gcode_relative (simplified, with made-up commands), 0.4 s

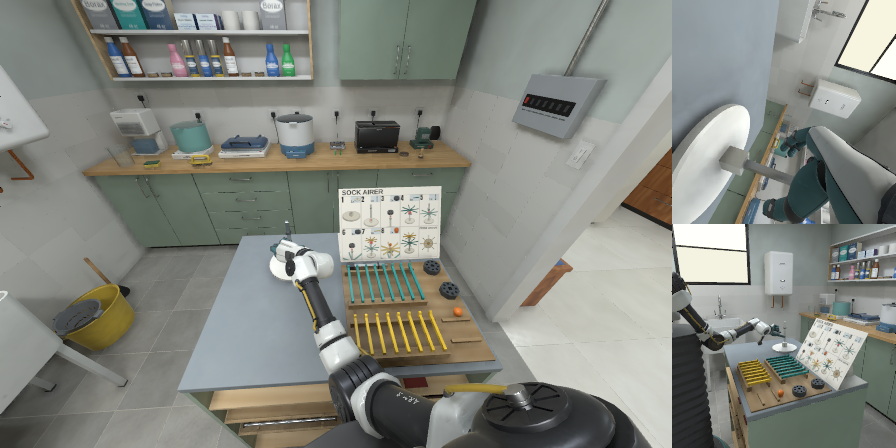R 697 -150 119, 86 -33 -39, 38 92 6, 71, tips 15 4 124, 24 90 125, 6 89 125, -10 40 62, -21 39 57. Base. Camera 71 -40 692, 72 -34 -60, -43 -90 0

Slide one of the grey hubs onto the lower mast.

G91 G1 X-53.7 Y-61.6 Z6.9 A13.7 B6.5 C-14.4 S73.2
M100 (ring) 0.1 -0.1 2.6
M100 (little) -0.5 0.1 1.0
